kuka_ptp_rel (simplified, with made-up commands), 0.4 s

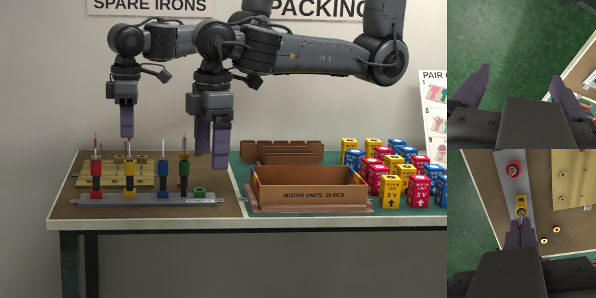R joints 11 -4 -23 82 15 -94 21, 472 -91 169, 0 0 -100, -23 -97 0, 5. L joints -7 -5 8 110 -18 -102 9, 383 253 205, 0 0 -100, 0 -100 0, 94. Torso joints 648. Base. Camera 736 1310 528, -32 -91 -27, -94 33 3

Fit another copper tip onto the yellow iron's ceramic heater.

R: PTP_REL {A1 -0.12, A2 -0.53, A3 0.57, A4 -2.39, A5 -0.25, A6 2.38, A7 -0.24}
R: GRIP(5.6)
